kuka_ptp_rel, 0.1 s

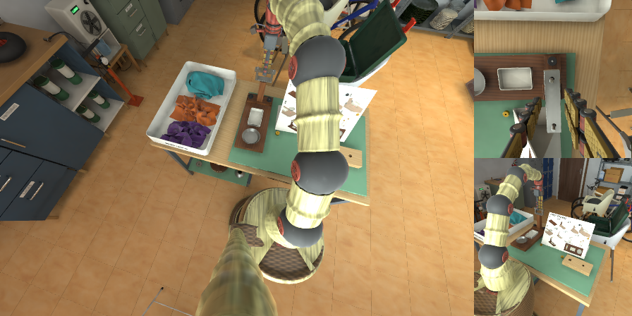R joints -9 33 21 50 0 76 107, 766 119 1083, -1 -1 -100, 99 -13 -1, 38. Torso joints 210. Base. Camera 36 198 1675, 35 3 -93, 9 -100 0

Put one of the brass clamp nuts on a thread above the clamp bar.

GRIP(38.1)
